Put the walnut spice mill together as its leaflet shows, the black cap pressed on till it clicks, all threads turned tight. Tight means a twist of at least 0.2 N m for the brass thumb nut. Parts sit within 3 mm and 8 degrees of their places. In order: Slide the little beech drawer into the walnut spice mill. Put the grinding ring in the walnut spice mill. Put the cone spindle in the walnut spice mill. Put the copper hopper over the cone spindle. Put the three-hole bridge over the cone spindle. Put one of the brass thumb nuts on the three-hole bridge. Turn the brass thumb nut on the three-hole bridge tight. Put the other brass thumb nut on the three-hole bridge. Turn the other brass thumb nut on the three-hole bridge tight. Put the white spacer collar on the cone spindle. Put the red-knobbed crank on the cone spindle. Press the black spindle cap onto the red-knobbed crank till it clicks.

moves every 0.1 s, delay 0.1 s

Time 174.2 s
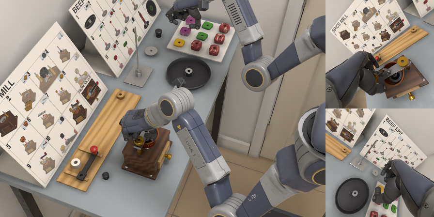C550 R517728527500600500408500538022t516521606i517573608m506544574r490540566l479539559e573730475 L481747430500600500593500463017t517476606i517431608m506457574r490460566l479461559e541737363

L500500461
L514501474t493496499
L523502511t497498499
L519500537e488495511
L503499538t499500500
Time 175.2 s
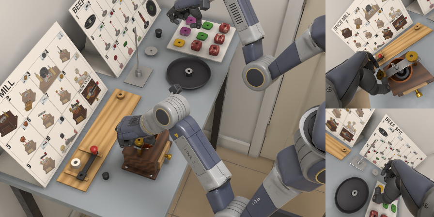C550 R517728528500600500408500538022t516521606i517573608m506544574r490540566l479539559e574730475 L480747422499600500593500463021t521479607i517431608m506457574r490460566l479461559e543737360

L524501511
L519500537e488496511
L502500538i500502499e476490511
L486500520i501507498
L478498487i500501500
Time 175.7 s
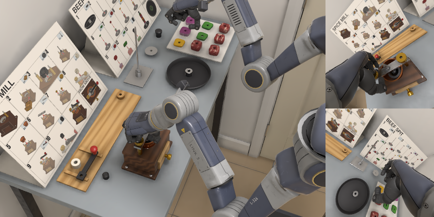C550 R516728527500600500408500538022t516521606i517573608m506544574r490540566l479539559e573731475 L484748430500600500593500463017t517476606i517430608m506457574r490460566l479461559e543738362

L482499462
L500500461
L514500475t493496499
L523501511t497498499
L519500537t499499500
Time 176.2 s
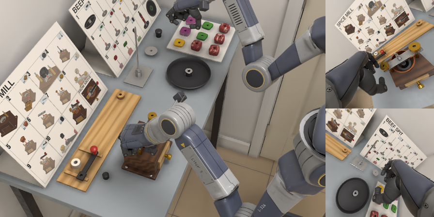C550 R517728526500600500408500538022t516521606i517573608m506544574r490540566l479539559e574730475 L484748419500600501593501464017t518476607i517431608m506457574r490460566l479461559e548740358

L503500538
L486500520i501506498e477488505
L477498486
L482499461
L500500461
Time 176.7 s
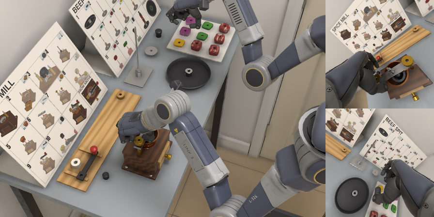C550 R517728528500600500408500538022t516521606i517573608m506544574r490540566l479539559e574730475 L480747427500600500593500462019t524477607i517431608m506457574r490460566l479461559e541737361

L514500475t494496499
L524501511t498498499
L520500537
L503500538
L486500520i501507498
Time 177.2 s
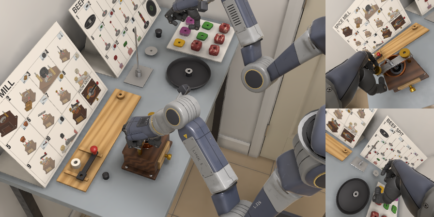C550 R516728526500600500408500538022t516521606i517573608m506544574r490540566l479539559e573730475 L486748428500600500593500463018t517475606i517428608m506457574r490460566l479461559e546739360

L477498487i500501500
L482499462e505502483
L500500461
L512500471
L515501489
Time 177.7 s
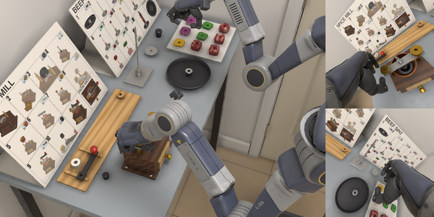C550 R517728527500600500408500538022t516521606i517573608m506544574r490540566l479539559e574731475 L481747419499600500593501464018t518476607i517431608m506457574r490460566l479461559e545739358

hold
hold
hold
hold
hold
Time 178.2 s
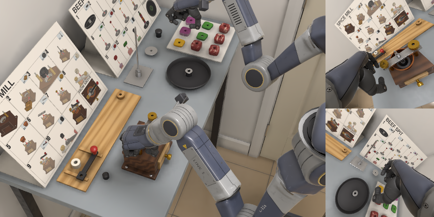C550 R517728527500600500408500538022t516521606i517573608m506544574r490540566l479539559e573730475 L484748418500600500593500463017t517476606i517431608m506457574r490460566l479461559e549740357

L509500521
L515500541
L503500539
L485500519i501507498
L477499487i500501499
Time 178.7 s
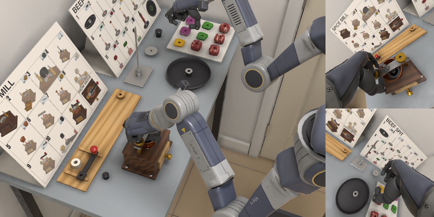C550 R516728527500600500408500538022t516521606i517573608m506544574r490540566l479539559e573731475 L484748430500600500593500463017t517476606i517430608m506457574r490460566l479461559e544738362

L482499462
L500499461e517507484
L514501474
L523502511
L519500537
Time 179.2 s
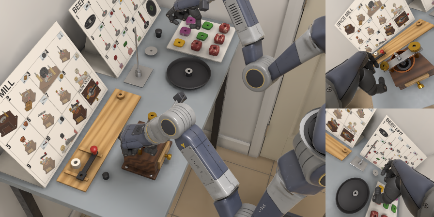C550 R517728526500600500408500538022t516521606i517573608m506544574r490540566l479539559e574730475 L484748419500600501593501464017t517476606i517430607m506457574r490460566l479461559e548740357

L503499538
L486499520i501507499
L477498487i500502500
L482499461
L500500461i500499500
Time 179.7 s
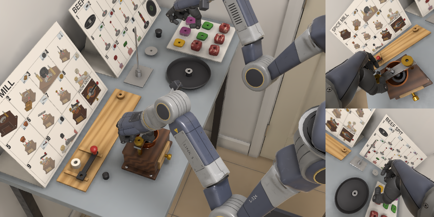C550 R517728528500600500408500538022t516521606i517573608m506544574r490540566l479539559e574730475 L480748427500600500593500462018t524477607i517431608m506457574r490460566l479461559e541737361

L514501474t493496499e520509490
L523502511t497498499
L519500537t499500500
L503499537
L486499520i501507498
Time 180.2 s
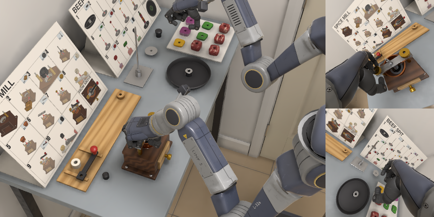C550 R516728526500600500408500538022t516521606i517573608m506544574r490540566l479539559e573730475 L486748428500600500593500463018t517476606i517428608m506457574r490460566l479461559e546739360

L477498487i500502500
L482499462
L500500461
L514501474t493496499
L524502511t497498499e507503502
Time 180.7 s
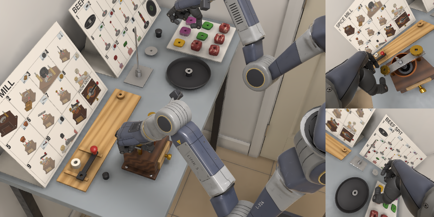C550 R517728527500600500408500538022t516521606i517573608m506544574r490540566l479539559e574730475 L481748419499600500593501464018t518477607i517431608m506457574r490460566l479461559e546739358

L520500537t499499500
L502499538
L486499520i501507498
L478498487i500501499
L482499462
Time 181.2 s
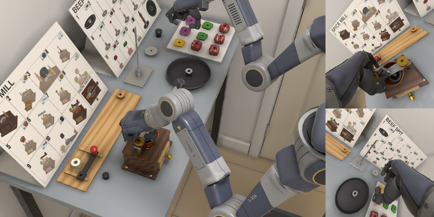C550 R517728527500600500408500538022t516521606i517573608m506544574r490540566l479539559e574730475 L481748430500600500593500463017t517476607i517431608m506457574r490460566l479461559e541737362

L500500461
L514501474t493496499
L523501511t497498499
L519500537e487495511
L503499539t499500500
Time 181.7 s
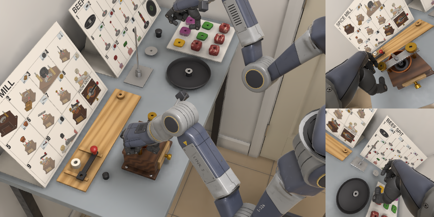C550 R516728526500600500408500538022t516521606i517573608m506544574r490540566l479539559e574730475 L484748421499600500594501466019t517476607i516427609m506457574r490460566l479461559e548740359

L487500523i501506498
L478498489i500502500
L483499462
L501500460
L515500471t490501500
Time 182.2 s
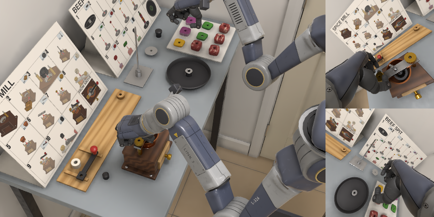C550 R517729528500600500408500538022t516521606i517573608m506544574r490540566l479539559e574730475 L480748424500600500593500463020t527478608i517431608m506457574r490460566l479461559e543737360

L523500508t494498499
L519501536t498499499e487495511
L503500539t499500500i500502499
L486500523i501507498
L478498488
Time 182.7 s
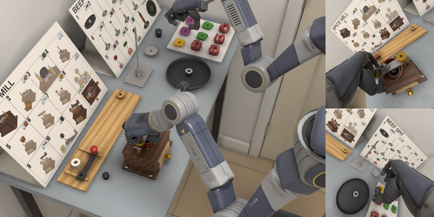C550 R516728527500600500408500538022t516521606i517573608m506544574r490540566l479539559e573730475 L484748430500600500593500464017t516476606i517430608m506457574r490460566l479461559e543738361

L483499461i500500499
L501500461i500499500
L514500467t490501499
L515500486t494498498
Lt498499500
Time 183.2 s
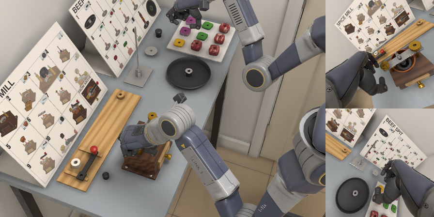C550 R517728526500600500408500538022t516521606i517573608m506544574r490540566l479539559e574730475 L483748417499600501593501464018t518476606i517430608m506457574r490460566l479461559e549740357

hold
hold
Lt501500500
hold
hold
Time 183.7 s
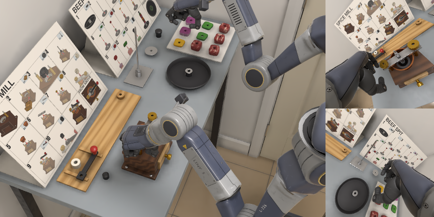C550 R517728527500600500408500538022t516521606i517573608m506544574r490540566l479539559e574730475 L484748418500600500593500463017t517475607i517430608m506457574r490460566l479461559e550740357

L502500499
L502500499
hold
hold
hold
L509499522
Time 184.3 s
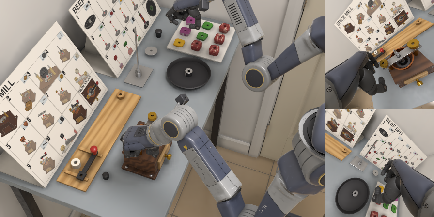C550 R517728527500600500408500538022t516521606i517573608m506544574r490540566l479539559e574730475 L484748417500600500593500463017t517475606i517430608m506457574r490460566l479461559e550740357

L514499541
L502500539i501503499e475489512
L485500519i501508498
L477498487i500502500
L482499462
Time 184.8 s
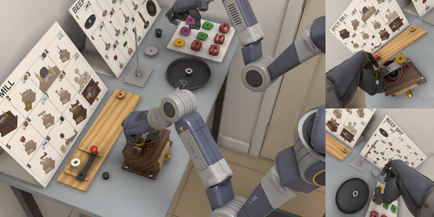C550 R517728527500600500408500538022t516521606i517573608m506544574r490540566l479539559e574730475 L483748430500600500593500463017t517476606i517431608m506457574r490460566l479461559e541737361

L501500461
L514499470t488501500i499496500
L514500488503498500500t496502499
L504500498505495500500i500497500
L499500502507491500500t500501500
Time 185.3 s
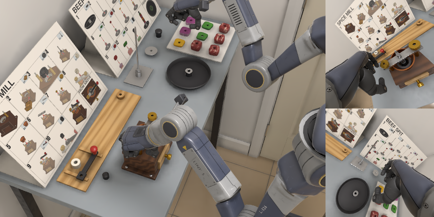C550 R516728526500600500408500538022t516521606i517573608m506544574r490540566l479539559e574730475 L484748417499600502594502465021t516478607i517428608m506457574r490460566l479461559e550741357

L498499502510488501500
L498499501511487501500
L498499500512486501500
L499500501512486501500
L500500502512487501500
